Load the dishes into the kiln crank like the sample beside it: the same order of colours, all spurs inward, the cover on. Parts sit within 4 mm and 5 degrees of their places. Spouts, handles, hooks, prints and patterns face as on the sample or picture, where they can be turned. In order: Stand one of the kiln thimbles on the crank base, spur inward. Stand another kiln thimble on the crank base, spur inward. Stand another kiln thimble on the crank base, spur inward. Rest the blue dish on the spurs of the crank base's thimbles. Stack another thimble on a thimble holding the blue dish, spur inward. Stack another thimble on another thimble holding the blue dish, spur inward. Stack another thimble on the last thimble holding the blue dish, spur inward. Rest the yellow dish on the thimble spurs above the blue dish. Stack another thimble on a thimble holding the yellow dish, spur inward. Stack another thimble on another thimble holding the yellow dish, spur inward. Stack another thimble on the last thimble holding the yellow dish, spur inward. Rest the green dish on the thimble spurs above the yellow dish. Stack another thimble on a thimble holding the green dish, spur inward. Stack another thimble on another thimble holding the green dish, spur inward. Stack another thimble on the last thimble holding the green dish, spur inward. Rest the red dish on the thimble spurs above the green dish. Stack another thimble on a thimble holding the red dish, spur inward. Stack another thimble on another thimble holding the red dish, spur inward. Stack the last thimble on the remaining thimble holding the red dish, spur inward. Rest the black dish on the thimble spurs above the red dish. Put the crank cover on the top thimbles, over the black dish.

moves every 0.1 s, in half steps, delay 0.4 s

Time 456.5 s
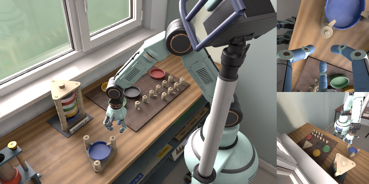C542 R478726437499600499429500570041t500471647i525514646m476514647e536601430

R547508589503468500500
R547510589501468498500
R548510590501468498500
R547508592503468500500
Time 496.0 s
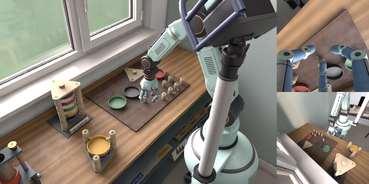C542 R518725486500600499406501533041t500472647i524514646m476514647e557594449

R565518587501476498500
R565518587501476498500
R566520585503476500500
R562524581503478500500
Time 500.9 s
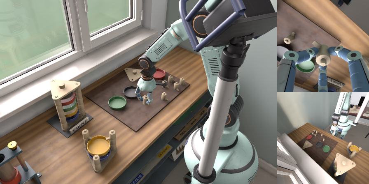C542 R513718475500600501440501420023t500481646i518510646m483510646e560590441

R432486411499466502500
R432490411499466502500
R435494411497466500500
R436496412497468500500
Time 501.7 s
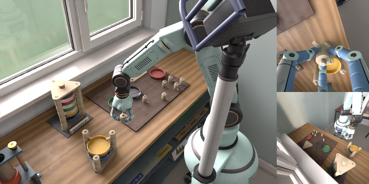C542 R483711434500600502490502400023t500481646i518510646m483510646e549593428

R438508416499472502500
R446514425499476502500
R461522447499486502500
R478526470499494502500
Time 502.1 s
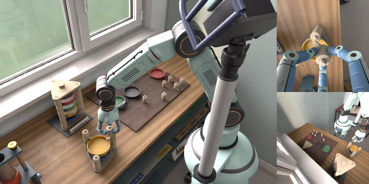C542 R469710415500600502516502401023t500481646i518510646m483510646e539598420

R492516488
hold
hold
hold
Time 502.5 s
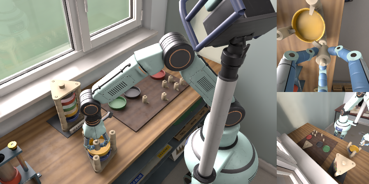C542 R457714399500600502533502406023t500481646i518510646m483510646e530606413

R496516505
R495532506500502500500
R496540505
R499540502499502502500
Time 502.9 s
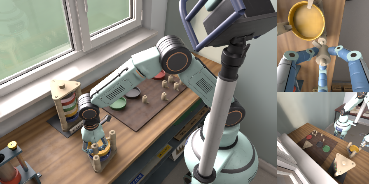C542 R456716397499600501534501406023t500481646i518510646m483510646e528607412

R500530500
R500522500
R500518500t500517492i480488488m520488489
R500516500t500516493i481489489m519489490
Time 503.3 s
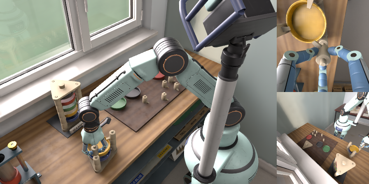C542 R455722398499600501533501406023t500481646i518510646m483510646e525610412

hold
R500502500
Rt500518491i479487487m522487487
Rt500520489i476485484m525486484
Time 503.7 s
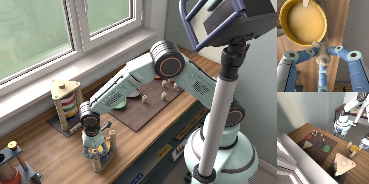C542 R455727398499600501532501405024t500481646i518510646m483510646e523612412

R500502500t500517492i481488489m520488489
Rt500506498i493496497m507496497
Rt500499500i501501500m499500500
Rt500497500i503502500m497502500
R500498500t500495500i504502500m496502500
R500480500t500491500i507503500m494504500
R500458503
R502446515t500484500i514508501m486508500
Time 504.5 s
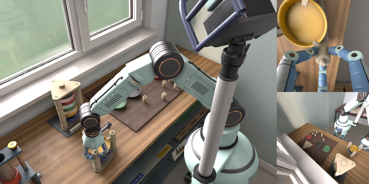C542 R455728398499600501532501405027t500480647i519512646m481511646e523612412

R506448532500502497500t500475500i523513501m478513500
R510460562500504497500t500467500i530517500m470517500
R511472590500506500500t500474500i526515500m474515500
R514486605500506500500t500482499
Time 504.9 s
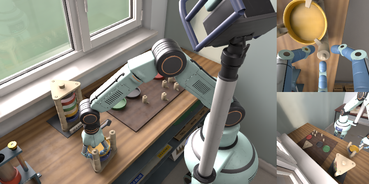C542 R455722399499600501532501405042t500471647i525515646m475514646e525610412

R517496611501508498500
R514504608501508498500
R515506610501508498500
R517508608500508500500
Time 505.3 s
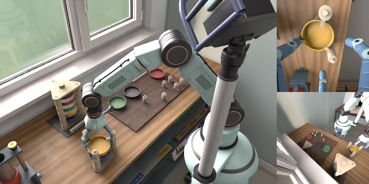C542 R457714414499600500529501404112t500436647i556532647m445532647e530605419

R517510608500506500500
R515514610501506498500
R514518608503508500500
R515524604503508500500
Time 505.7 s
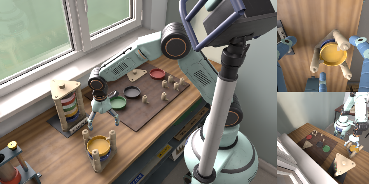C542 R461715438500600500523500403122t500431646i560535647m441534647e532604429

R515530604501508498500
R515534604500508500500
R515536604500508500500
R515538601501508498500
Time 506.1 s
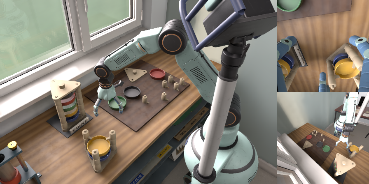C542 R464719462500600500518500402123t500431646i560535647m441534647e532606440

R515540598503506500500
R514546593502506501500
R514548584502506501500
R509544556
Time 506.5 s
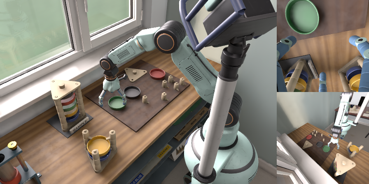C542 R468726485501600499512499401123t500431646i560535647m441534647e531612452

R506536529
R502520510
hold
hold
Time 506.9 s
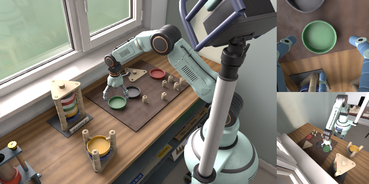C542 R471736504500600499507499400123t500431646i560535647m441534647e529622463

hold
R498518499
R500536497500502500500
R500552497
R500558500t500508501i497498500m504498500
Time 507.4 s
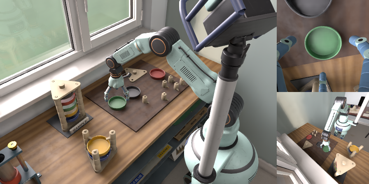C542 R471740507500600500507500400123t500431646i560535647m441534647e528626466

R500550500
R500534500t500506500i497498500m504498500
R500516500t500501500i497498500m504498500
Ri497498500m504498500
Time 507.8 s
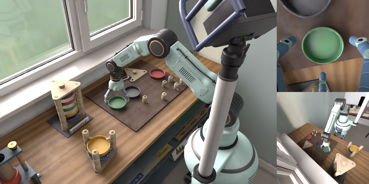C542 R471747506500600500507500400123t500431646i560535647m441534647e526629467

Rt500500499i497498500m504498500
Rt500502500i496498500m504497500
Rt500503500m504497500
Rt500503500i496498500m504497500
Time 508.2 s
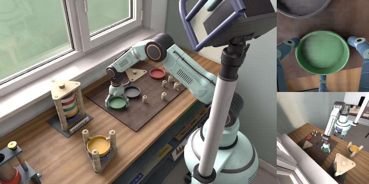C542 R471755506500600500507500400112t500438647i557533647m445532647e524634469

Rt500501500i496498500m499500500
Ri498499500m502499500
Rt500505500i494497500m508495500
Rt500509500i489494500m514492499
R500496500t500511500i487492500m515492499
R500480500
R501458498i487493500m513492500
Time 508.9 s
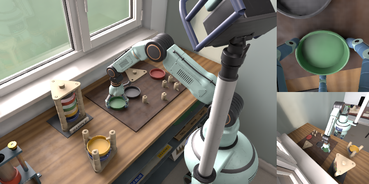C542 R471755507500600500507500400103t500439646i552530647m450529647e524634469

R499434492
R497416482
R493416459500502500500
R487422436
R486436419498502499500
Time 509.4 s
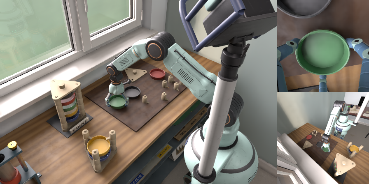C542 R471750506500600500507500400101t500440646i552529647m451529646e525631468

R483448410498504499500
R483454405
R484458403498502499500
R482462402500504500500
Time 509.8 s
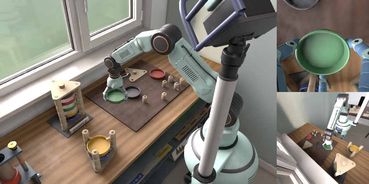C542 R470732498500600501506501400101t500440646i551529647m451528647e529619460

R482466402
R482470399497502500500
R481474398497502500500
R482480396498504499500
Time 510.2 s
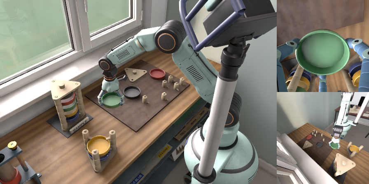C542 R466722477501600500503500400101t500440646i551529647m451528647e531610448

R484484398
R482488396499502502500
R482492396499504502500
R482498402
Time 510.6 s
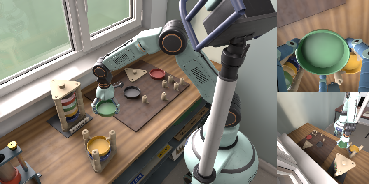C542 R462715455500600501501501400101t500440646i551529647m451528647e532605437

R484504412
R489510431
R493512459
R497508482
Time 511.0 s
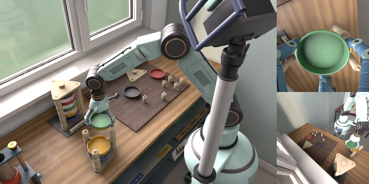C542 R458713432500600501498501400101t500440646i551529647m451528647e531604427

hold
hold
hold
R499514502500502500500
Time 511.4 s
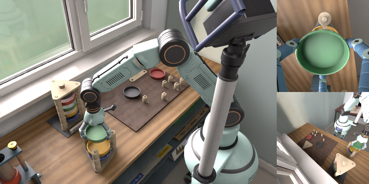C542 R456715417500600501498501400101t500440646i551529647m451528647e529606421

R497530500
R498540499
R500538500
R500532500
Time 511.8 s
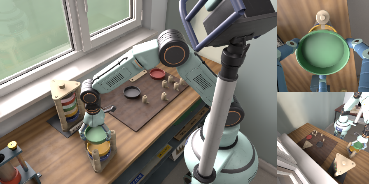C542 R455715416500600500498500400101t500440646i551529647m451528647e529606421

R500524500
R500518500m512491499
R502516501
hold
